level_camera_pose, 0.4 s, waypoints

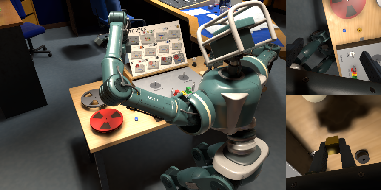R 453 776 1300, 1 100 0, 99 -1 14, 23. L -99 465 838, 0 100 -1, 0 1 100, 110. Base. Camera 838, -1 59 81, 100 2 0
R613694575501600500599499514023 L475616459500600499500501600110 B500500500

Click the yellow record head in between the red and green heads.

R598681560501600500582500558000
